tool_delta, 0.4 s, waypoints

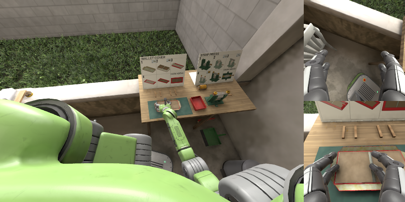R 94 780 441, -9 68 73, 99 0 12, 84, tips 18 -51 147, 18 50 147, -18 48 147, -18 -49 147. L -411 612 172, -20 80 56, 89 -8 44, 126, tips 18 74 147, 18 -74 147, -18 -74 147, -18 74 147. Base. Camera 811, 0 85 52, 100 0 0

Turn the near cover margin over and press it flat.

R520505478501500500499t500500500i500500500m500501500r500500500 L500500500 B500500500
